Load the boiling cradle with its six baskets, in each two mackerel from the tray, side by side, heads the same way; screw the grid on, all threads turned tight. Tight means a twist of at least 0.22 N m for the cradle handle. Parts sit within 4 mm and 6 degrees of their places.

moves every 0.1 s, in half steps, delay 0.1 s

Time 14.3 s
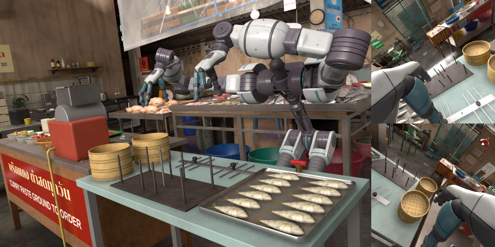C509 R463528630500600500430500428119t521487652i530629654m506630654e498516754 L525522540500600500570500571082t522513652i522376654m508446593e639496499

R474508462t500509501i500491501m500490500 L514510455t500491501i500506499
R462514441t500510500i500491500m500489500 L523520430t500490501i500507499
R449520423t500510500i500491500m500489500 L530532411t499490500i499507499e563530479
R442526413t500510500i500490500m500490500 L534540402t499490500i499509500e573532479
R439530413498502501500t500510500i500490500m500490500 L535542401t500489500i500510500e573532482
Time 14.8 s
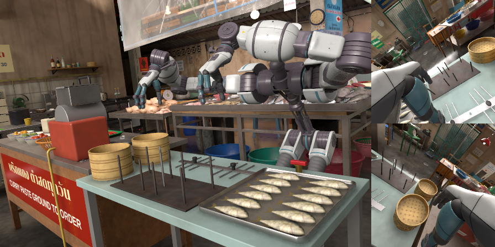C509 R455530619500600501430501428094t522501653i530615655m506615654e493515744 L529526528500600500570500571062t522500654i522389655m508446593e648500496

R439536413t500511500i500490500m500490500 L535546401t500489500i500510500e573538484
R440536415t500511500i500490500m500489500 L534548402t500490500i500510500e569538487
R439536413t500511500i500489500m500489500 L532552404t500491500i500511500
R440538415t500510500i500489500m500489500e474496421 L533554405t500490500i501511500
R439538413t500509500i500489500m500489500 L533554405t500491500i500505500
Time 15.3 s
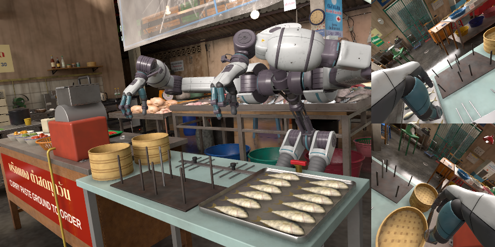C509 R440539597501600500430501429060t522517653i530598655m506598655e483514724 L537538503500600500571500571038t521484653i521405655m508446593e665509492

R439536413t500509500i500490500m500489500 L533554405t500490500i500505500
R440538415498502501500t500509500i500490500m500489500 L532556407t501497499i501507499
R439536413t500510500m500493500e485506412 L532556407t500501500i500501500e547526500
R439536413t500510500i500493500m500495500e488504406 L532556407t500499500i500501500e540522501
R438532411497500503500t500500499i500496499m500499499e492506403 L533556408t500495499i500505499e540524501
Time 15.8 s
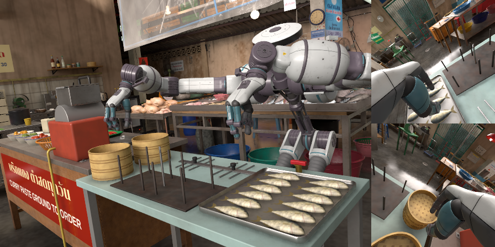C509 R424548575501600500429501429030t522532653i530582655m506581655e478515701 L545552479500600501570499571023t522474653i523414654m508446593e678518492

R438530411t501509497i500490497m500494498e496508397 L535556407t501483496i502517496m500500497e535524502
R438528411t500501500i500499500m500498500e502508395 L533554405500500500500t500499500i500498500m500499500
R438526411t500501501i500501501e506508384 L533554405m500500501
R444524419t499497501e511508390 L533552405
R451520431500502503500t501510497i500493498m500496499e515506402 L535554404
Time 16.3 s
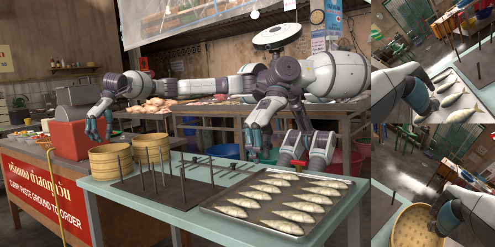C509 R409555553501600500429501429018t522538653i530576654m506577654e478517673 L554565455500600501571499571017t522468652i523416654m508445592e686523492

R465510451498502504500t500501500i500501500m500500501 L534546402
R479506471t500504500i500498500m500499500 L533544405
R487502487t499496502i500504501m500502501 L531538412
R493502495m500501500 L527530426
R497502497 L520524445e498504501
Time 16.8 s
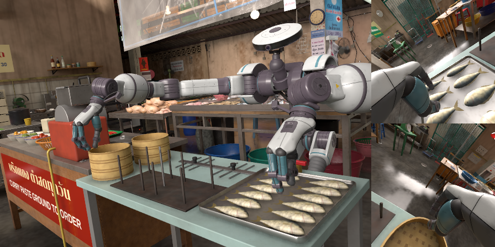C509 R401559542500600500429500430013t522542652i530575654m506576654e480518656 L561577433500600501571499571021t521471653i523413654m508446593e687529492

L512514467
L506506482
L504502492
L500500497
hold
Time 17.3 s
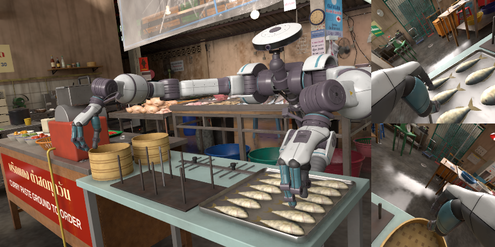C509 R401559542500600499429499430018t521539653i530577655m506577655e480518656 L565581422500600501570499571021t521471653i523413654m508446593e686530492

hold
R498510501502500499500
R497522503
R498538501
R498544501
R500542503
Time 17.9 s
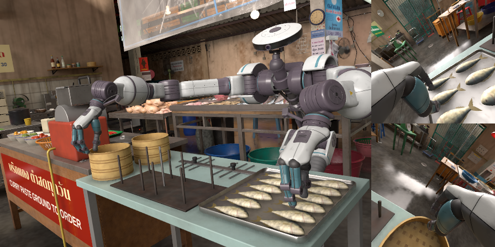C509 R400563542500600500429500430018t521539653i530577655m506577655e480520656 L565581422500600501570500571021t521471653i523413654m508446593e686530492

R501532502 L500500500
R502516499
R502504499
hold
hold
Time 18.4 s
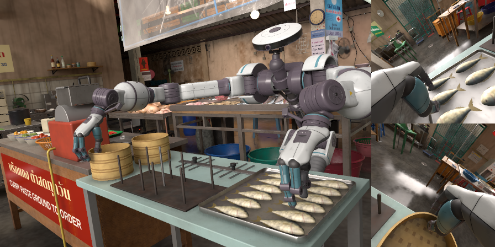C509 R400570542500600500429500430018t521539653i530577655m506577655e480523657 L565581422500600501570500571021t521471653i523413654m508446593e686530492

hold
Rt500504500i500496500m500496500
Rt500506500i500495500m500495500
Rt500506500i500495500m500495500
Rt500505500i500495500m500495500
Rt500505500i500495500m500495500
Rt500505500i500494500m500495500
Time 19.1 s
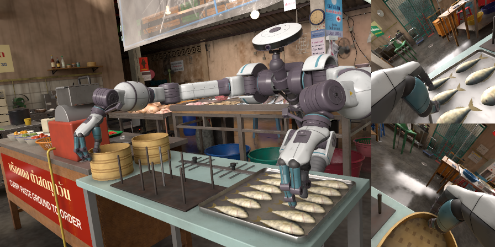C509 R400570542500600500429500430005t522545654i530571655m506571655e480523657 L565581422500600501570500571021t521471653i523413654m508446593e686530492

Rt500502500i500498500m500499500
Rt501513495i500492496m500496497
Rt503527488i499483492m500492495
Rt505535483i499477489m501489494
hold
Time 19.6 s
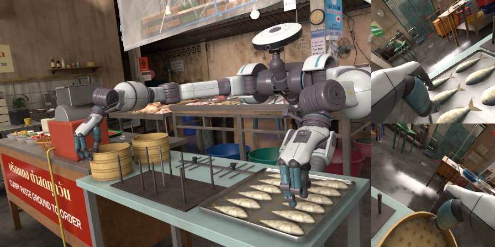C509 R400570542500600500429500430000t522549653i530568654m506567654e480523657 L565581422500600501570500571021t521471653i523413654m508446593e686530492

Rt505533484i500477489m501489495
R500494500
R500486500i500476489
R505476493
R516472484
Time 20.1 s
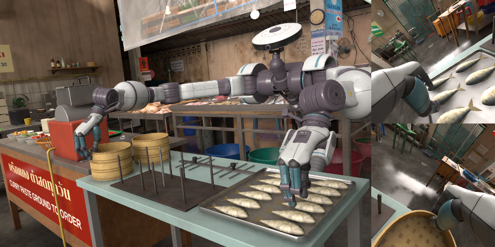C509 R400569542500600500429500430000t521550652i528568654m506566653e480523657 L565581422500600501570499571021t521471653i523413654m508446593e686530492

R533466468e503476482
R553458451e507470476
R569452439e510470471
R575450431e514472463
R578454428e516474456
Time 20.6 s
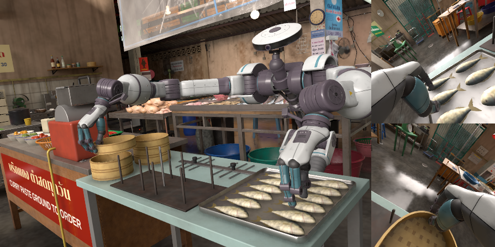C509 R408561535500600500429500430000t523550653i533566654m506566654e481517652 L565581422500600501570499571021t521471653i523413654m508446593e686530492

R578454425e519474451
R581458426e521474447
R580460424e524474441
R581466426e527478444
R583472424e530478442
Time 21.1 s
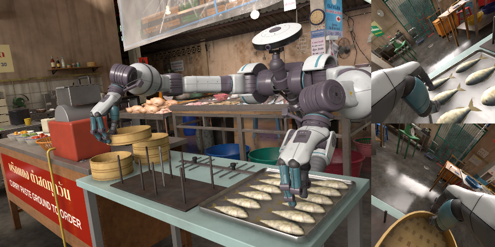C509 R428549516500600500429500430000t523550653i533566654m506566654e486511640 L565581422500600501570499571021t521471653i523413654m508446593e686530492

R584474423
R586476422
R585484420
R585490420e545486435
R585500420
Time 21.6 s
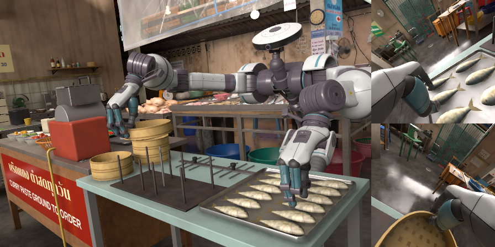C509 R451542494500600500429500430000t523550653i533566654m506566654e495507624 L565581422500600501570499571021t521471653i523413654m508446593e686529492

R586506422
R583520424
R580536427498500501500e547514441
R566548438e540518451
R547554456e529520466
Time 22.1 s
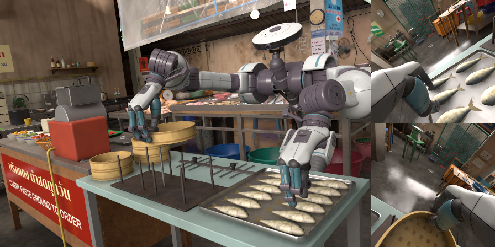C509 R472545474500600500429500430000t523550653i533566654m506566654e508507607 L565581422500600501570500571021t521471653i523413654m508446593e686530492

R525542474
R512532490
R505518496
R502510499
hold
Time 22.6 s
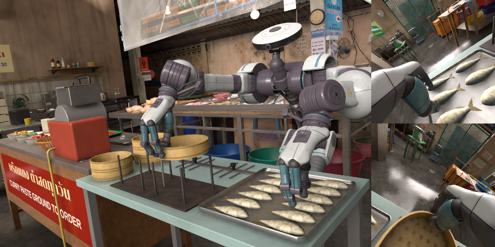C509 R479555468500600499429499430000t523550653i533566654m506566654e512511601 L565581422500600501570500571021t521471653i523413654m508446593e686529492

hold
hold
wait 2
R497502503
R494504505500500503500i496476488
R492504506
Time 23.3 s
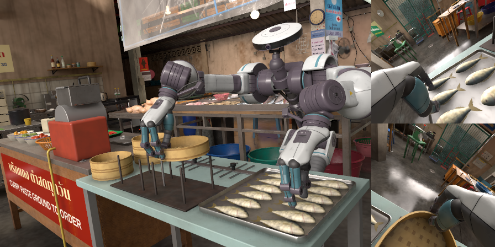C509 R479555468500600499429499430000t523550653i533566654m506566654e512511601 L565581422500600501570500571021t521471653i523413654m508446593e686529492

R494502505
R495500504
R497500503
hold
hold
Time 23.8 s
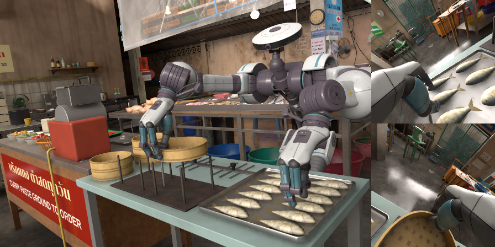C509 R478556469498600499429498430000t522550653i531567654m506566654e511512603 L565581422500600501570500571021t521471653i523413654m508446593e686529492

hold
R498506501 L500508500
R496512501 L498518501501498502500
R497520500 L497532503501494502500
R499524498 L497540503501494502500
R500534500 L498540504500496500500
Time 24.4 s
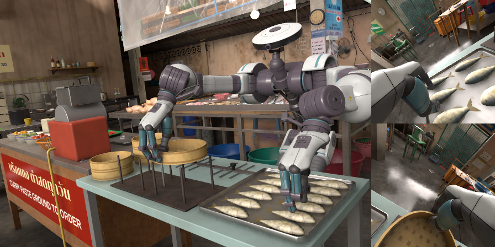C509 R477559469499600499429498430000t522550653i531567654m506566654e510513603 L565586422499600501569499573021t521471653i523413654m508446593e686531492

R498544501 L498532501
R501562502 L500524500
R501574502e494532505 L500518500
R503582500e497534503
R500576500e498534501
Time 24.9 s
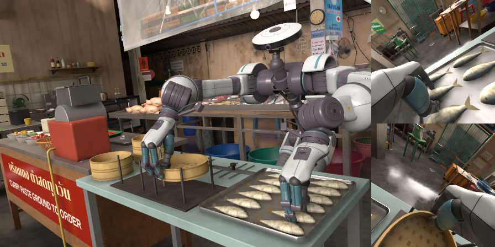C509 R477571469499600499429498430000t522550653i531567654m506566654e509520603 L564592423499600501568500573021t521471653i523413654m508446593e686534493

R500562497
R500552500
R502530499
R500520500 Li499500501
R499510498 Lt500499500
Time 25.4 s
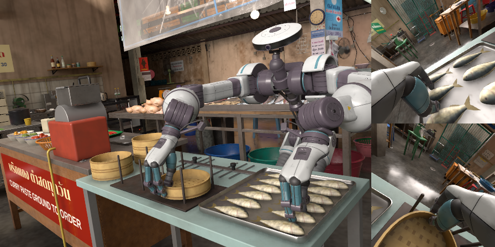C509 R477586469498600499429498430000t522550653i531567654m506566654e509527603 L564592423499600501568500574021t521471653i523413654m508446593e686534493

R499506498
hold
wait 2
Rt502518494i499487495m500495498 Lt500497500i501505500
Rt500501500i500499500m500499500 Lt500496500i501507500
Rt500499500i500501500m500501500 Lt500501500i500503499
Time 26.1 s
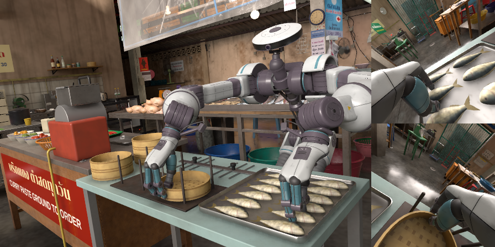C509 R477587469498600499429498430000t522550653i531567654m506566654e509528603 L564592423499600501568500573019t521470653i522414655m508446593e686534493

Lt500496499i501506498m500500499
Rt500500499i500501499m500501499 Lt501491498i502510497m500500496
Rm500501499 Lt501488497i502512497
Rt500496500i500505500m500505500 Lm500500496
Rt500491500i499509500m500509501 Lt501489498m500500496
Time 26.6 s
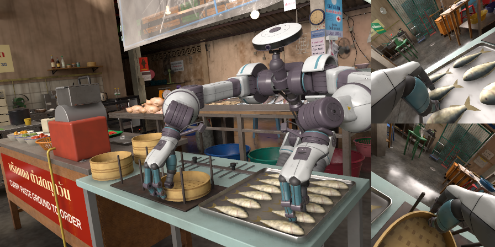C509 R477587469498600499429498430001t522547653i531569654m506568653e509528603 L564592423499600501568500574017t522469653i523417654m508446589e686534493

Lm500500496
Ri499503500 Lm500500496
hold
Lm500500496
R500494500
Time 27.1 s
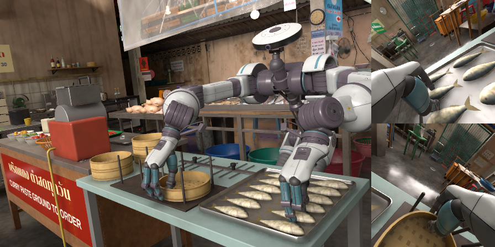C509 R477587469498600499429498430018t522539653i530577654m506577654e509528603 L564592423499600501568500573016t522467653i523417654m508446584e686534493

R500482500 Lm500499497
R498460501 L501500502
R498442501 L503488500
R496422511e487454513 L498468501e497482500
R492406525e478444526 L492446506e497474500
